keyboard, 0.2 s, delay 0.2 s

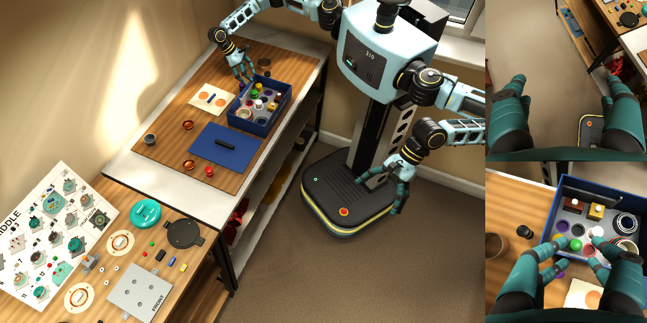R -59 1181 1290, 54 82 -18, -23 -6 -97, 32, tips 19 -4 129, 19 44 131, -19 43 131, -19 -3 127. L 319 1004 563, -50 79 -36, -59 0 81, 112, tips 19 66 131, 19 -66 131, -19 -66 131, -19 66 131. Base. Camera 1316, -6 82 57, 100 7 0

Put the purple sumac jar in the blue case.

R> a9 f9 w5 e6 l3
